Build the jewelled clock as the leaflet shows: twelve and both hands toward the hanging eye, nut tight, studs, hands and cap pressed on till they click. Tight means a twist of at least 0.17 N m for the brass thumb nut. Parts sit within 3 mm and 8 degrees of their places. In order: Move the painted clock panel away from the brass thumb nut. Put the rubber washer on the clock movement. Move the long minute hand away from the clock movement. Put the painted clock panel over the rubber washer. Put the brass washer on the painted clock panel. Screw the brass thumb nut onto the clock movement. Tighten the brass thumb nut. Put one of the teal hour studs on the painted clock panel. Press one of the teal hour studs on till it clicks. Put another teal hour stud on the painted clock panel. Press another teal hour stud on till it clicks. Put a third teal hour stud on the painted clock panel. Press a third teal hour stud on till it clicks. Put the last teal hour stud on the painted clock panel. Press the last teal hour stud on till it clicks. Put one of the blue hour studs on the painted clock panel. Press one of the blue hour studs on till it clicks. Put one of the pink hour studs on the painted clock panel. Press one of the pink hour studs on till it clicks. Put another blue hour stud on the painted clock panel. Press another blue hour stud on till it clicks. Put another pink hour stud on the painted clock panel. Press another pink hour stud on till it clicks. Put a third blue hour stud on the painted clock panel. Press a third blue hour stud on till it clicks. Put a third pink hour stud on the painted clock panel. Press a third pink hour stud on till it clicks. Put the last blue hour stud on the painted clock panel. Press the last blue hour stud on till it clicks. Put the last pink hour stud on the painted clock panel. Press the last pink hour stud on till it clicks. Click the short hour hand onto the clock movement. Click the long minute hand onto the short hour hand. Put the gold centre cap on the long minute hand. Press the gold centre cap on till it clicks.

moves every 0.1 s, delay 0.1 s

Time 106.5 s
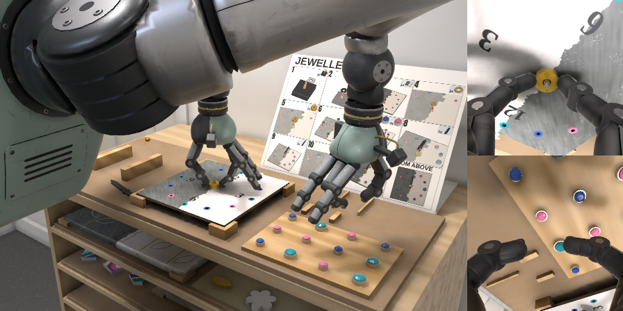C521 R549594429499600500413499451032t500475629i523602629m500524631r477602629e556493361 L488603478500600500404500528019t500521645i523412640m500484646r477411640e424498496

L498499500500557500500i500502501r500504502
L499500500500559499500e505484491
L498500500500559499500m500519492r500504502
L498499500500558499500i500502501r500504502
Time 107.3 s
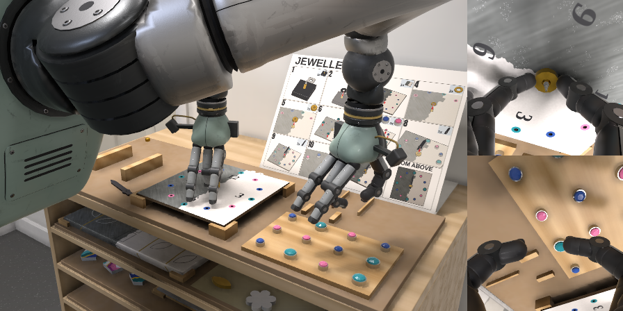C521 R549594429499600500413499451032t500475629i523602629m500524631r477602629e556493361 L487603477500600500545500589019t500520645i523417643m500484646r477420644e428485488

L498500500500558500500i500504502e507486486
L499500500500557500500
L499500500500557500500e504495493
L498500501500555499500e500502501
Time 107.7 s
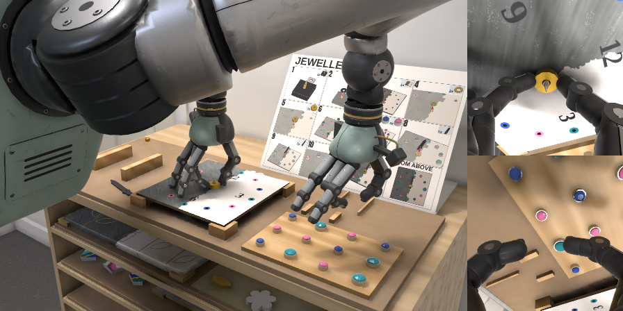C521 R549594429499600500413499451032t500475629i523602629m500524631r477602629e556493361 L487603478500600500597500523019t500520645i523421645m500484646r477421645e430480483

L498500501500555499500e501502501
L499500500500556500500e502502500
L499500500500555500500e502504501
L499500500500555500500e502503500
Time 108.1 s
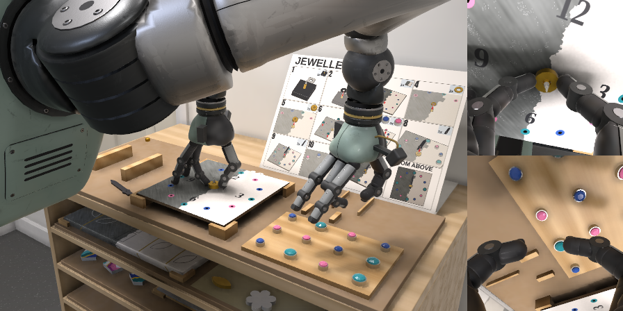C521 R549594429499600500413499451032t500475629i523602629m500524631r477602629e556493361 L487603478500600500582500443019t500520645i523421645m500484646r477421645e430480484

L499500500500555500500e502503500
L499500500500557500500e501504502
L499500500500558499500
L499500500500558499500
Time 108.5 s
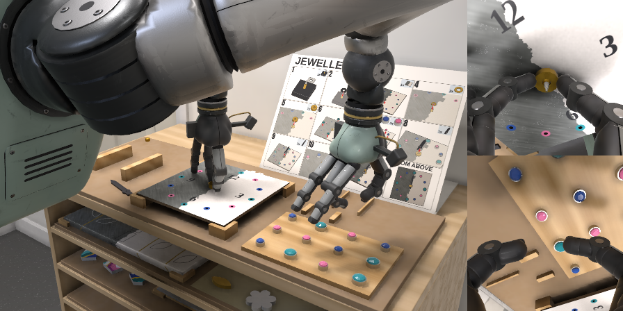C521 R549594429499600500413499451032t500475629i523602629m500524631r477602629e556493361 L487603478500600500512500401019t500520645i523421645m500484646r477421645e430480483

L498500500500540500500
L498500500500517500500
L498500500500504500500
hold
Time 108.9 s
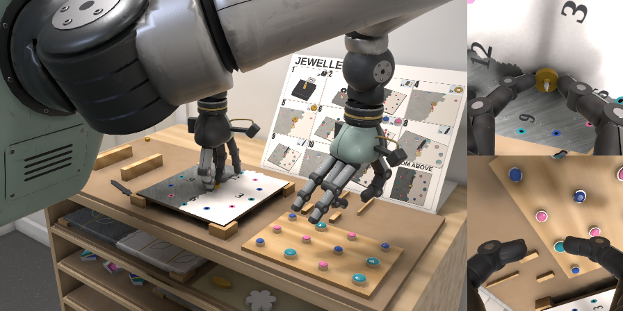C521 R549594429499600500413499451032t500475629i523602629m500524631r477602629e556493361 L488603478500600500464500407019t500520645i523421645m500484646r477421645e431478480

Lt500489496i500501500m500517493r500501500
Lt500495498m500508497
L498500500500499500500t500501500i500499500m500500501r500499500
L498500500500496500500i500499500m500499500r500499500
L498500500500491500500t500501500
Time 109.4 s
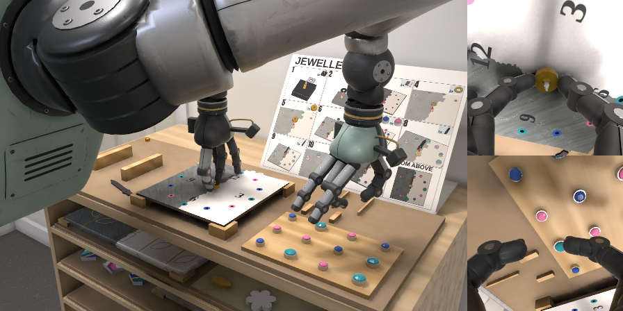C521 R549594429499600500413499451032t500475629i523602629m500524631r477602629e556493361 L488603478500600500466500406021t500522645i523421645m500483647r477421645e431478481

L499501500500476500500m500499500e495516515
L499500500500457500500t500502500m500498500e489528527
L498500500500445500500t500504500m500496500
L498500500500442500500t500504500m500496500
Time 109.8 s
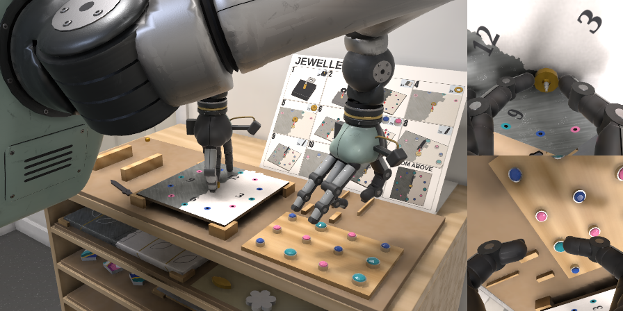C521 R549594429499600500413499451032t500475629i523602629m500524631r477602629e556493361 L487603478500600500512500401024t500523645i523421645m500481646r477421645e427486489

L499500499500443500500m500496500
L499500499500443500500t500503500m500497500
L499500499500444500500t500502500
L499500499500444500500t500501500
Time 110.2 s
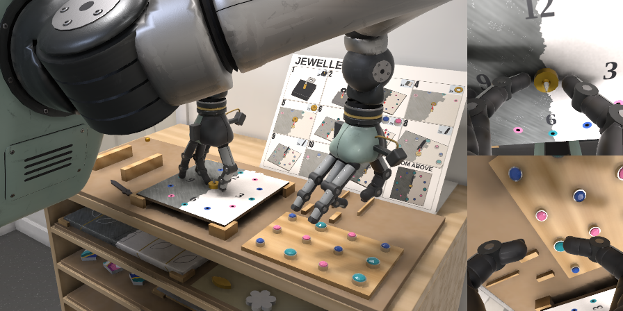C521 R549594429499600500413499451032t500475629i523602629m500524631r477602629e556493361 L487603478500600500583500445031t500527645i523421645m500478646r477421645e425493494

L498500499500444500500t500499500i500476484m500498500r500477484
L499499500500444500500t500496499i500477485m500506499r500478485
L499499499500443500500t500490497i500488492m500515495r500488492e500511503
L499499499500443500500t500484495i500501501m500524491r500504503e501507501
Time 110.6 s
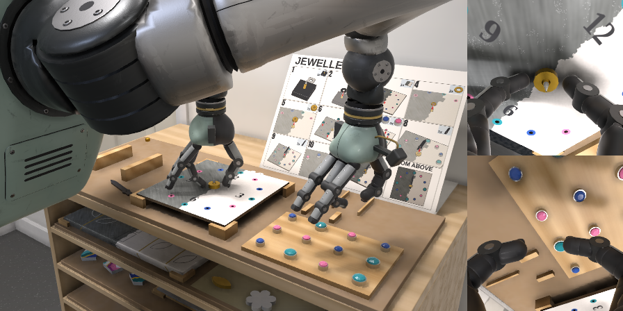C521 R549594429499600500413499451032t500475629i523602629m500524631r477602629e556493361 L487603478500600500596500527028t500525644i523402633m500480645r477403633e423499497

L500499499500445500500t500502501i500496496m500494502r500495496
L500499499499445500500m500491503r500494495
L500499499499443500500t500506502i500496496m500490502e501506501
L499500500500444501500t500503501i500496496m500495501e502500499
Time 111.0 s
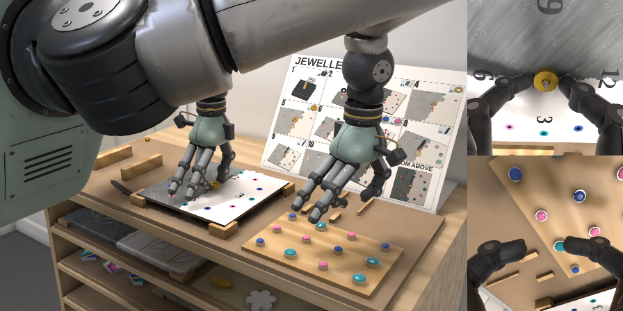C521 R549594429499600500413499451032t500475629i523602629m500524631r477602629e556493361 L487603477500600500553500585026t500523644i523401633m500479646r477400631e423503498

L499500500500443501500m500499500e502501499
L499500499500443500500i500496496e502501499
L500500500500443500500m500501500e502501499
L499500500500443500500m500501500e503500498
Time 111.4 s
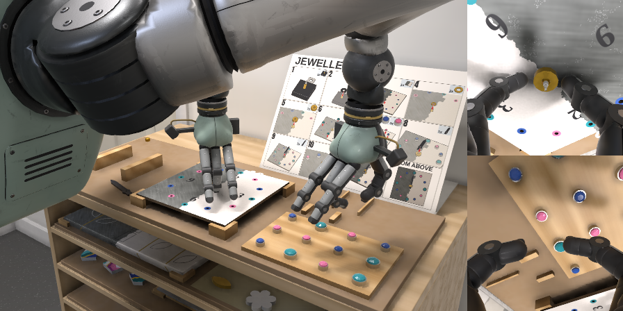C521 R549594429499600500413499451032t500475629i523602629m500524631r477602629e556493361 L488603477500600500460500592032t500525645i523402633m500475647r477398629e423503498

L499500500500444500500e502502499
L499500500500444500500t500500501i500496496m500501500e502501499
L499500500499442500500e500500500
L499500500499444500500e500500500
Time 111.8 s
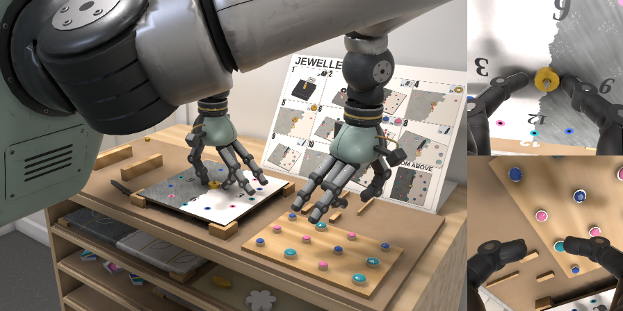C521 R549594429499600500413499451032t500475629i523602629m500524631r477602629e556493361 L488603478500600501405499531031t500525645i523402633m500477646r477398629e424503498

L498500500500443500500e501503500
L498500500500445500500i500496496
L498500500500461500500t500500499e500510502
L498500500500484500500
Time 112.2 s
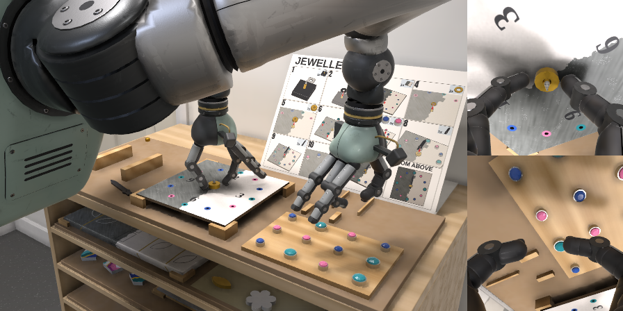C521 R549594429499600500413499451032t500475629i523602629m500524631r477602629e556493361 L488603478499600500413500451031t500525645i523402633m500477646r477398629e423505498

L499500499
Li500496496
Lm500499500
hold
Lt500498500i500495495m500502500
Lt500496500m500504500
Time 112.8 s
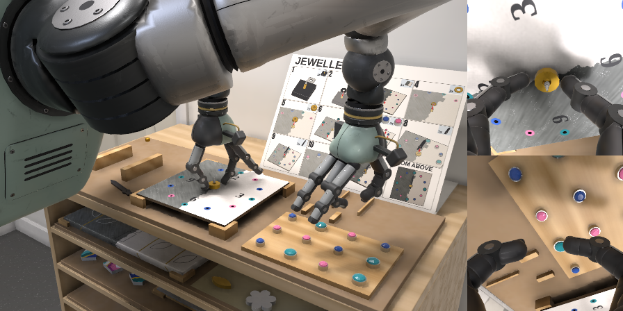C521 R549594429499600500413499451032t500475629i523602629m500524631r477602629e556493361 L488603478499600500417500445030t500525644i523403634m500477646r477398629e423505498

hold
Lt500496500m500504500
Lt500501500m500504500
Lm500504500
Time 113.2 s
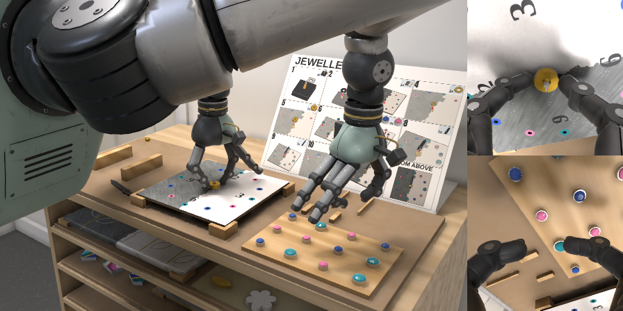C521 R549594429499600500413499451032t500475629i523602629m500524631r477602629e556493361 L487603478499600500417500445023t500522645i523402633m500481646r477398629e423505498

Lm500504500
Lm500501500
Lt500493498i500496497m500509497r500501501
Lt500484495i500499499m500522490r500505504
Lt500476490i500503502m500533481r500506505
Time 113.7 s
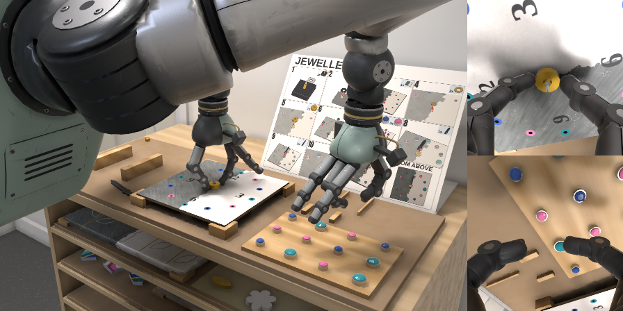C521 R549594429499600500413499451032t500475629i523602629m500524631r477602629e556493361 L488603478499600500417500445020t500522644i523401632m500484646r477398630e423505498

Li500506505r500506505
L499499500500507500500i500506505m500533482r500506505
L499499499500528499500t500478491i500507505r500507505
L499499499500547499500r500507504e503486495
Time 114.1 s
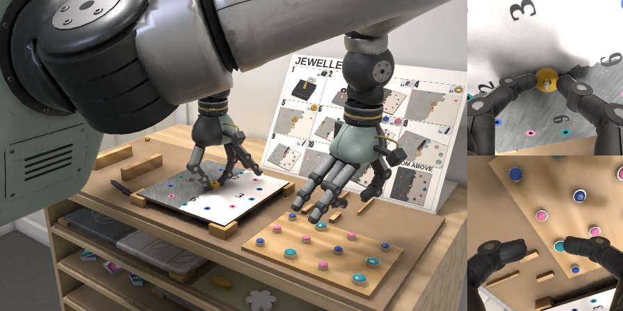C521 R549594429499600500413499451032t500475629i523602629m500524631r477602629e556493361 L488603478499600500412499453018t500520644i523406637m500485646r477406636e423504498

L499500499500555499500r500507504
L499499499500557500500i500504503r500507504
L498499500500557500500i500505503r500507504
L498500500500557499500i500503502r500507504e504486493
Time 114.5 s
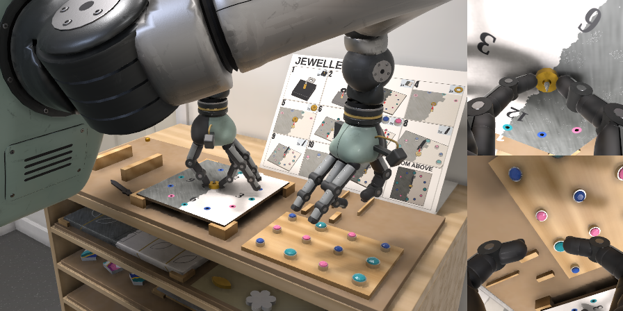C521 R549594429499600500413499451032t500475629i523602629m500524631r477602629e556493361 L488603478499600500406499533017t500520644i523412640m500485646r477414641e425498496

L498500500500556499500i500500499r500507503
L498499500500556499500i500501500
L498500500500556499500e505486491
L498500500500556500500i500505502m500534481
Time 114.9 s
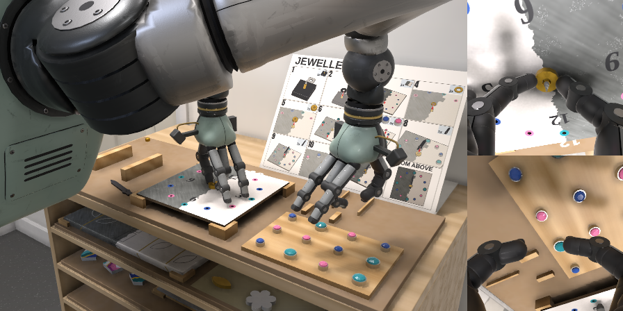C521 R549594429499600500413499451032t500475629i523602629m500524631r477602629e556493361 L488603477500600500463500593017t500520644i523415642m500485646r477422645e426491492

L498500500500557500500
L498500500500556499500i500505502
L498500500500555499500i500504502e503494495
L498499500500556500500e501500499
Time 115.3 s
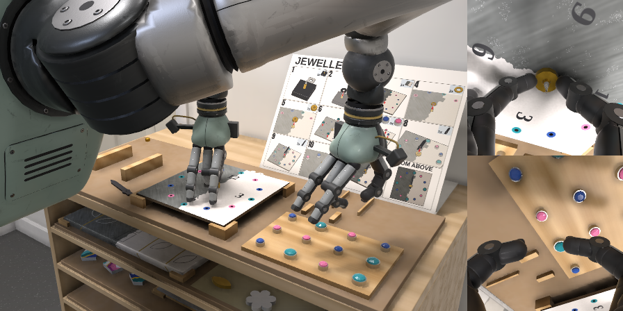C521 R549594429499600500413499451032t500475629i523602629m500524631r477602629e556493361 L487603477500600500536500593017t500520644i523420644m500485646r477423645e427486489

L498499501500556500500
L499500501500555500500e501502500
L499500500500556499500e501503501
L499500501500556499500e501502500
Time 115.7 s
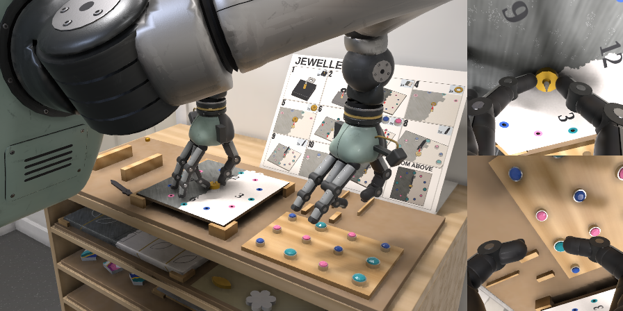C521 R549594429499600500413499451032t500475629i523602629m500524631r477602629e556493361 L487603478500600500597500526017t500519644i523423645m500484646r477423645e427485489

L499500501500558500500e502503500
L499502500500549500500t500482492m500531483
L500504499500529500500
Lt500485493i500499500r500499500
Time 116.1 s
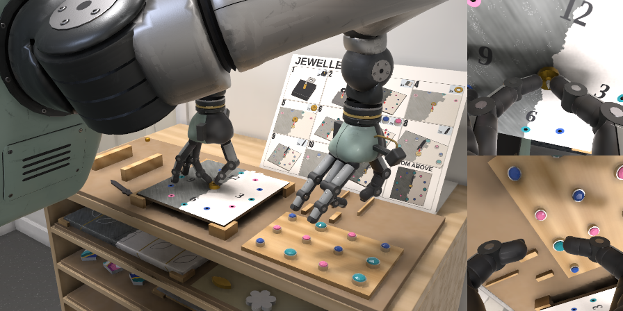C521 R549594429499600500413499451032t500475629i523602629m500524631r477602629e556493361 L487602478500600500588500452006t500514642i523423645m500490644r477423645e427484488

hold
hold
L500504499499520500500e500510505
L500504499499536500500e502508503
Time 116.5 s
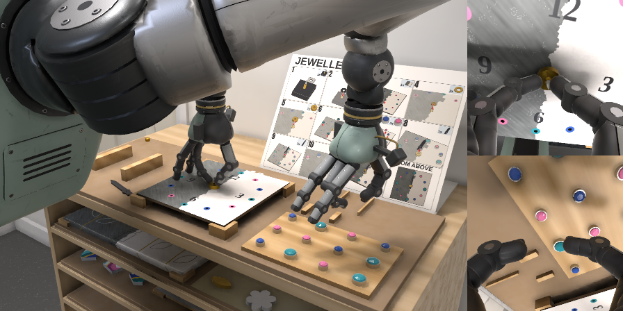C521 R549594429499600500413499451032t500475629i523602629m500524631r477602629e556493361 L487602478500600500586500450007t500514642i523421645m500490644r477422645e427484488

L500504498500526500500
L500504498500511500500
hold
L499504498
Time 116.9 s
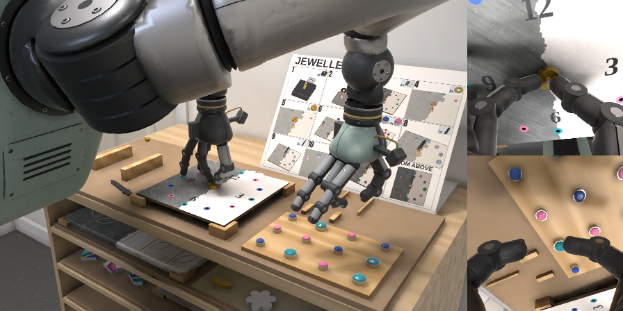C521 R549594429499600500413499451032t500475629i523602629m500524631r477602629e556493361 L487602478500600500564500423007t500514642i523421645m500489644r477422645e427485488

L499504498500504500500
L500504498500520500500e501508503
L500504498500534500500
L499504498499526500500
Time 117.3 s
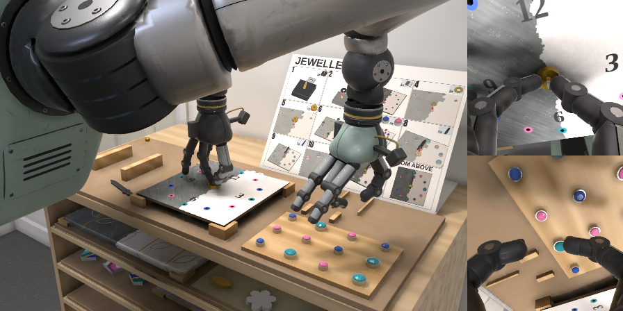C521 R549594429499600500413499451032t500475629i523602629m500524631r477602629e556493361 L487602479500600500554501416007t500514642i523421645m500489644r477422645e427485489

hold
L498504497500503500500
hold
hold
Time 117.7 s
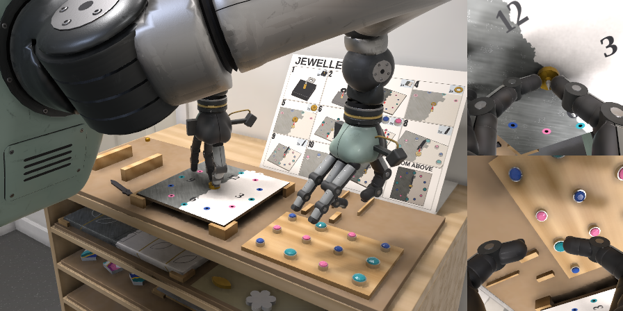C521 R549594429499600500413499451032t500475629i523602629m500524631r477602629e556493361 L487602479500600500534500406008t500514642i523421645m500489644r477422645e428484488

R490503496500503499500m500499499
R479507491500506499500t500501500 Lt500490496i500494497m500519490r500494497
R469511487500509500500m500499500 Lt500502500i500486492m500501498r500486492
R462514485500511500500 Lt500511502i500480487m500488502r500478486
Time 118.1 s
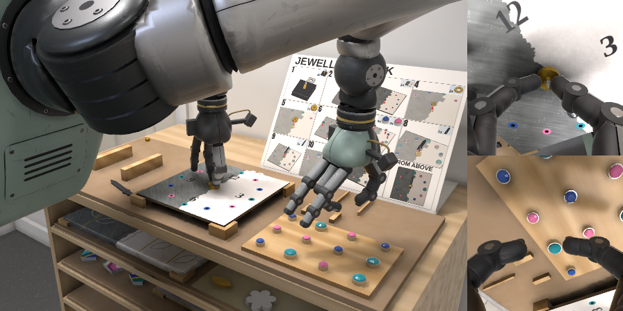C521 R543596426500600500410500457030t500475629i523602629m500523630r477602629e557495360 L487602479500600500534500406008t500514642i523418644m500489644r477418643e428484488

R458516483500512500500e502507503 Lt500513503i500484489m500486503r500484489
R459516483500512500500 L498502499t500515504i500489491m500485503r500489492
R466514486500510501500 L498492499t500517504i500494495m500493501
R474511489500508501500e503516505 L495482500500498500500t500517504m500499500
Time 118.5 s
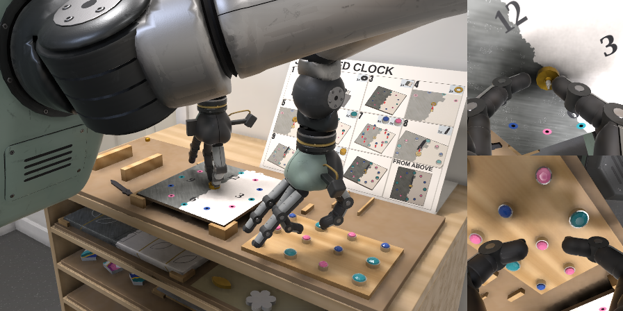C521 R526604419500600500404500474030t500475629i523602629m500523631r477602629e558498362 L487602478500600500533500406029t500521643i523400631m500475647r477399631e427484488

R486506494e503512502 L483480511500487500500t500505501i500497497
R494502498500501500500e501506502 L468485522500475500500t500498500
L458493530500467500500t500495500
L453497533500464500500i500497497e452511530
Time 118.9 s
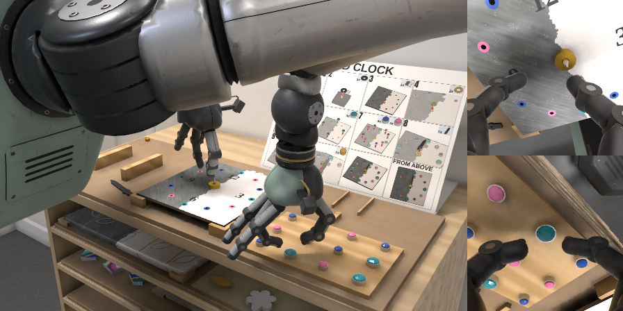C521 R521606417500600500402500479030t500475629i523602629m500523631r477602629e558501362 L478595484500600500556500417037t500529645i523399631m500475647r477398629e413480495

L452498534500463500500e449513528
L453499533500463500500e450513522
L454498532500463500500e449518519
L452498533500463501500i500497497e449516514
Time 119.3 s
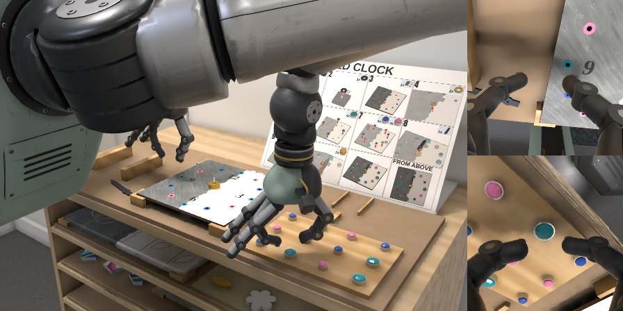C521 R521606417500600500402500479030t500475629i523602629m500523631r477602629e558501362 L457594499500600500592499460034t500526645i523399631m500475647r477398629e389487505

R499499499 L452499534500463501500
L454499532501464501500
L456499530501466501500
L461498528500469500500
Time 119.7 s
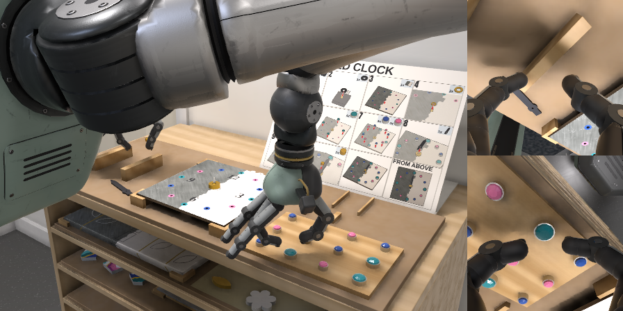C521 R521606417500600500402500479030t500475629i523602629m500523631r477602629e558501362 L437594513500600500599500515033t500526645i523399631m500475647r477398629e368491507

L467498523500474500500
L477499515500482501500
L487499508501490501500
hold
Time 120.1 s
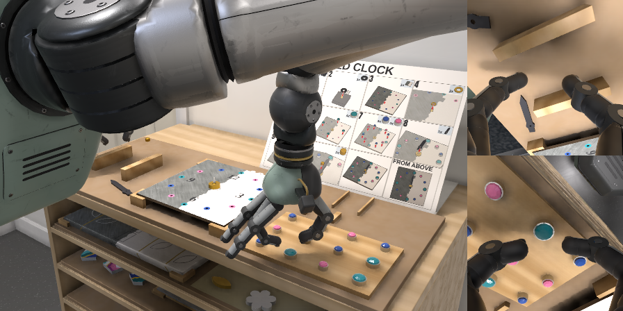C521 R521606417500600500402500479030t500475629i523602629m500523631r477602629e558501362 L424594521500600500588500547033t500526645i523399631m500475647r477398629e359494506

L500499499500500500500
hold
hold
hold
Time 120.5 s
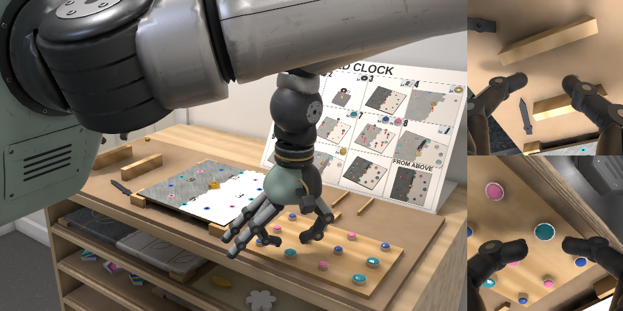C521 R521606417500600500402500479030t500475629i523602629m500523631r477602629e558501362 L424594522500600500587500549033t500526645i523399631m500475647r477398629e358494506

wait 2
L501500499
hold
L500499499
hold
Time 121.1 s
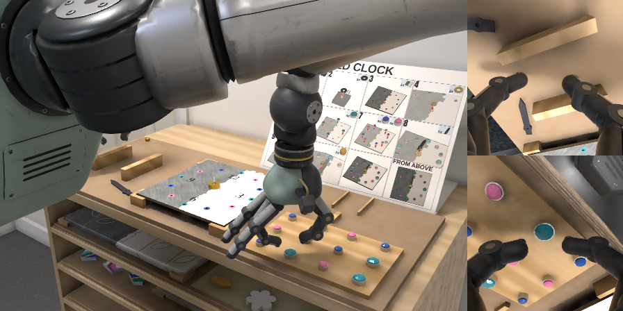C521 R521606417500600500402500479030t500475629i523602629m500523631r477602629e558501362 L424594522500600500587500549033t500526645i523399631m500475647r477398629e358494506

hold
R500506499
R500513499499501499500
R500515499
R499513499
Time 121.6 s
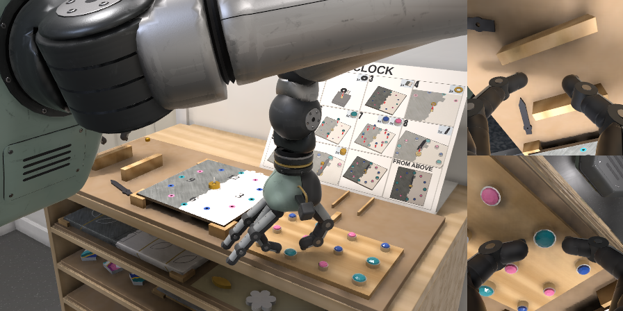C521 R521611417500600499402500480030t500475629i523602629m500523631r477602629e558504365 L424594522500600500587500549033t500526645i523399631m500475647r477398629e358494506

R499507498
hold
hold
hold
R500501499t500501501m500499501
